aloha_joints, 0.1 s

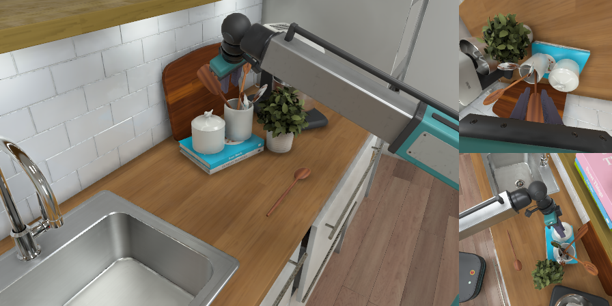R joints -28 108 317 -30 -84 14, 902 307 271, 56 -27 -79, -8 92 -37, 30. Torso joints 619. Camera 7 829 692, 72 -43 -55, -49 -87 3
[-0.495, 1.877, 0.317, -0.530, -1.463, 0.244, 0.23, 0.619]

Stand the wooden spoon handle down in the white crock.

[-0.493, 1.895, 0.308, -0.497, -1.468, 0.284, 0.31, 0.619]
